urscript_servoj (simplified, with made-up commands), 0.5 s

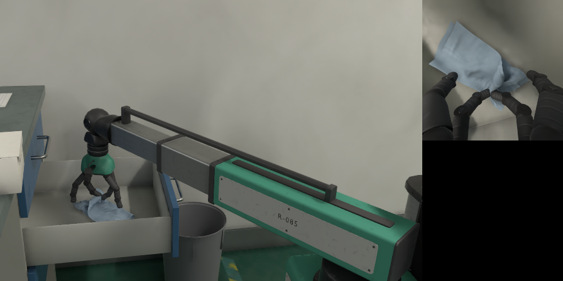R joints 53 157 175 2 -88 -38, 553 -646 457, 4 0 -100, 96 -26 4, 123, tips 19 -70 147, 18 69 147, -18 4 141, -18 -10 146. Torso joints 372. Camera 459 675 1180, -17 -91 -38, -99 16 4
servoj([0.9178, 0.157, 0.175, 0.0302, -1.5427, -0.6552])
rq_move(6)
set_thumb([0.019, -0.070, 0.147])
set_index([0.018, 0.069, 0.147])
set_middle([-0.018, 0.004, 0.141])
set_ring([-0.018, -0.010, 0.146])
set_torso([0.372])

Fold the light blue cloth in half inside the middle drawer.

servoj([0.8664, 0.137, 0.154, -0.1837, -1.4644, -0.4833])
rq_move(7)
set_thumb([0.018, -0.069, 0.147])
set_middle([-0.018, -0.007, 0.135])
set_ring([-0.018, -0.002, 0.144])
set_torso([0.371])
